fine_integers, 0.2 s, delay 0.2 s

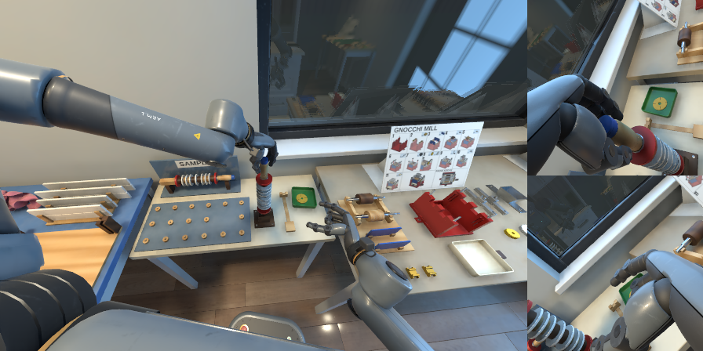R 433 -114 228, 43 84 -34, 86 -49 -13, 50, tips 16 1 123, 28 91 125, 6 44 74, -13 40 66. L 528 71 329, 0 0 -100, -83 56 0, 33, tips 16 -21 124, 26 -71 124, 6 -71 124, -13 -40 66. Head 8 47. Camera 129 12 716, 67 10 -73, 15 -99 0
43269,-11435,22838,-18920,-9867,-12290,4992,1634,96,12345,2761,9123,12538,560,4352,7449,-1308,3980,6616,52770,7141,32939,14737,-27734,36,3339,1634,-2150,12361,2576,-7140,12449,560,-7138,12444,-1311,-4022,6630,1480,8223

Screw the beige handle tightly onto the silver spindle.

43257,-11474,22820,-18917,-9861,-12292,5004,1649,115,12340,2761,9067,12535,560,4361,7438,-1312,3979,6626,52899,6997,32867,24518,-19571,16,3382,1638,-2160,12362,2605,-7088,12449,560,-7125,12443,-1326,-4031,6600,1474,8225
